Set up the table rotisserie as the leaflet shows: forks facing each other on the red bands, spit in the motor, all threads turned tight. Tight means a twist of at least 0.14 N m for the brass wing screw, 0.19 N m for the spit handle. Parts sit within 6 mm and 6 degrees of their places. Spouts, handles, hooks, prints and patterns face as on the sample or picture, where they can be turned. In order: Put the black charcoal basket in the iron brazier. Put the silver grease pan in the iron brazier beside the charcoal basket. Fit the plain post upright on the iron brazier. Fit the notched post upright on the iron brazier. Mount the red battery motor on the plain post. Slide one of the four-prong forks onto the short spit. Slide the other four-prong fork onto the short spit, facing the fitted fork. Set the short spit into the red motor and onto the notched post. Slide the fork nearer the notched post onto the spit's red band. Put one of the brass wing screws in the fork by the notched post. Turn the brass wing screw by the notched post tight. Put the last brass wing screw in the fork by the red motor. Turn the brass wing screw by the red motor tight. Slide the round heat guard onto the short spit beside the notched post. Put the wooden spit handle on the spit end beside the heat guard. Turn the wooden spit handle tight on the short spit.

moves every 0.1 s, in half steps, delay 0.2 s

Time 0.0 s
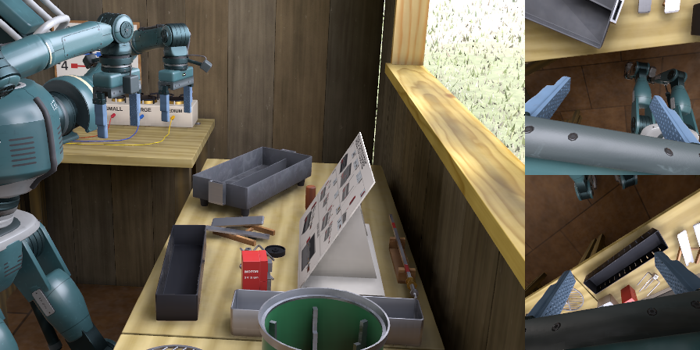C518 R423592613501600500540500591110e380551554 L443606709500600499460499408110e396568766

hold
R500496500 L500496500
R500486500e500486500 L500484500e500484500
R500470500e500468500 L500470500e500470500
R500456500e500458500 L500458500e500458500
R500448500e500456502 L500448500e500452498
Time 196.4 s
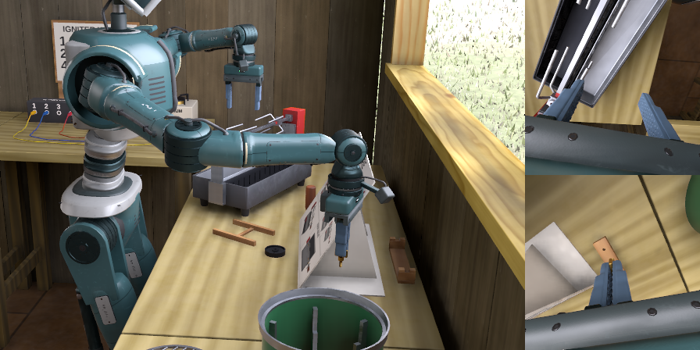C518 R542636564501600500462501408003e467583556 L488610759502600500402502522076e430570805

R500450500
R500474500
hold
hold
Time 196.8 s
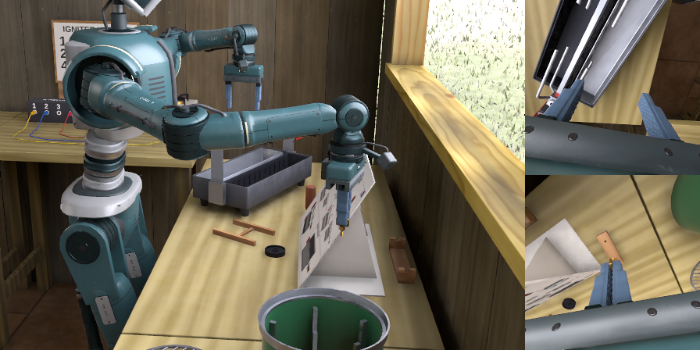C518 R542621564501600500462500408003e467577555 L488610759502600500402502522076e430570805

hold
hold
hold
R500502500
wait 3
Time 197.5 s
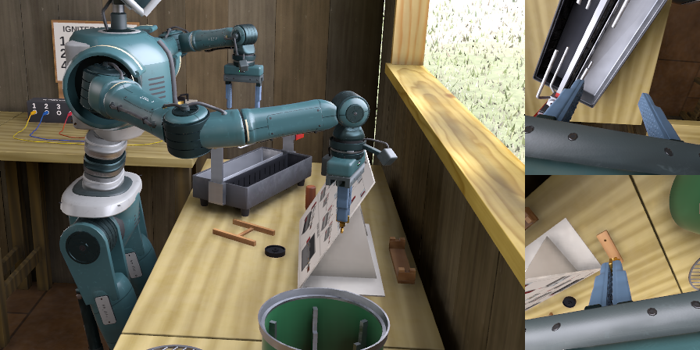C518 R542620564501600500462500408003e467577555 L488610759502600500403502522076e430570805

B499502500
B497505500
B494510500
B490516500
B487521500
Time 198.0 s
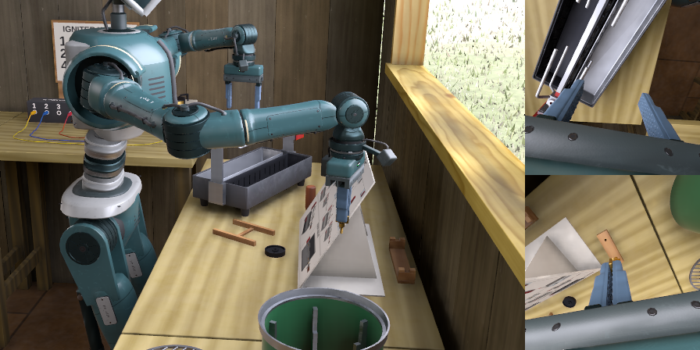C518 R542621564501600500462501408003e467577556 L488610759502600500402502522076e429570806

B484526500
B482530500
R500500502 B479533500
B478535500
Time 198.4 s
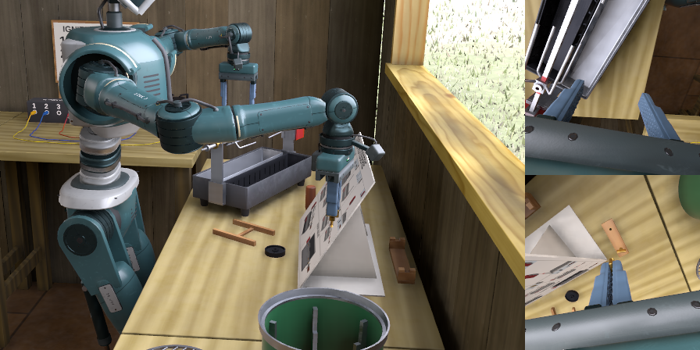C518 R537621573501600500462501408003e462577565 L483610768502600500402502522076e424570815

B477536501
B477537501
R500500500 B477537500
B478536500
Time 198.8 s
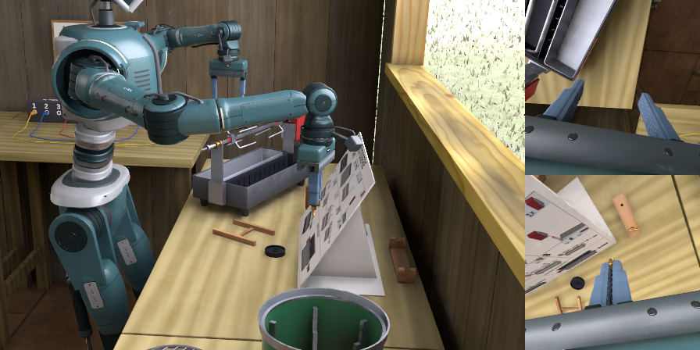C518 R530620586501600500462500408003e454577580 L476610781502600500402502522076e416570830

B479534500
B480532500
B482529500
B485524500
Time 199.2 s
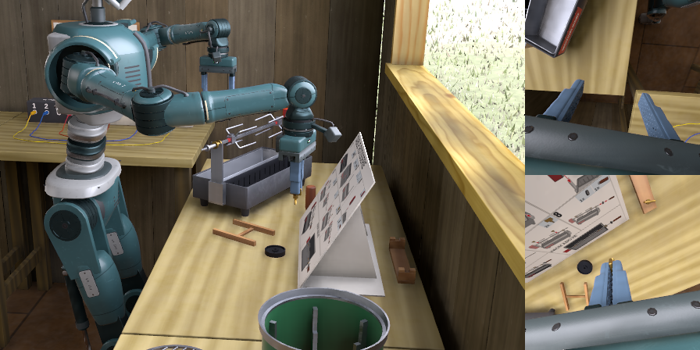C518 R520620605501600500462500407003e445577596 L466610799502600500402502522076e407570846

B488519500
B491514500
B495509500
hold
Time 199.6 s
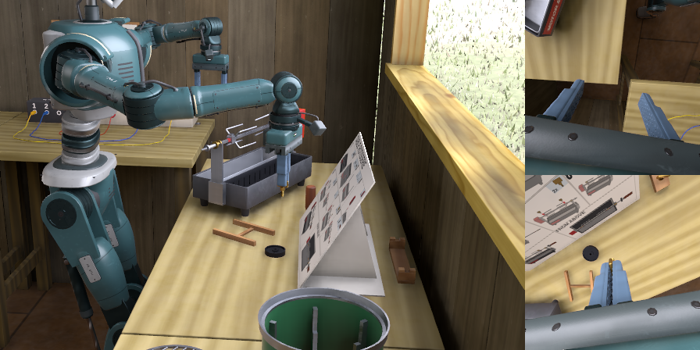C518 R514620616501600500462500407003e439577607 L460610811502600500402502522076e401570857

hold
hold
hold
hold
